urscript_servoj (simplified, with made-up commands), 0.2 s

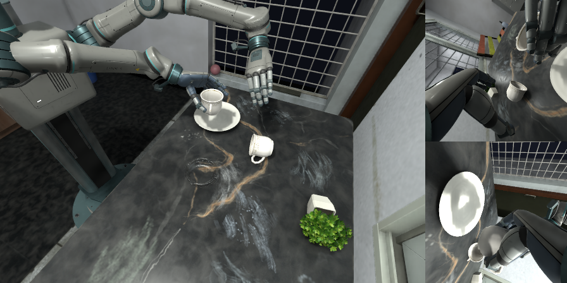R joints 120 -17 65 76 -109 -49 36, 559 285 124, 80 -16 -58, 18 98 -3, 63, tips 10 9 124, 21 88 123, 3 86 123, -13 105 119, -28 102 98. L joints 128 29 0 45 58 -81 -97, 696 367 170, 45 -3 -89, -23 96 -14, 93, tips 15 10 122, 21 -103 119, 4 -105 123, -13 -106 119, -28 -102 98. Torso joints 633. Camera 875 -177 546, -37 56 -74, 83 56 1
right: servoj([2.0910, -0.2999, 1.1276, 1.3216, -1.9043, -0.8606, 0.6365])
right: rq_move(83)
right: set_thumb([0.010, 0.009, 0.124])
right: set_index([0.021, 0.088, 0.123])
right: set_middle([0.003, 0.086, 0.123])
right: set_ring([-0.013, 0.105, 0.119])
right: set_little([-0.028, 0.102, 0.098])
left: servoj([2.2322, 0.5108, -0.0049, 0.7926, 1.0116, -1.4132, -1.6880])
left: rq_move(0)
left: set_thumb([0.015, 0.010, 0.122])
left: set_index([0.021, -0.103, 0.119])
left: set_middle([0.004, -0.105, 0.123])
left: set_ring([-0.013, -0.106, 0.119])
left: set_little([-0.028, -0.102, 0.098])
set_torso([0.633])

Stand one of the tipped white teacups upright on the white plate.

right: servoj([2.0544, -0.2922, 1.1251, 1.3655, -2.1069, -0.7917, 0.6597])
right: rq_move(124)
right: set_thumb([0.009, 0.020, 0.124])
right: set_index([0.021, 0.086, 0.123])
right: set_middle([0.004, 0.076, 0.122])
left: servoj([2.2345, 0.5112, -0.0052, 0.7921, 1.0115, -1.4153, -1.6859])
set_torso([0.632])
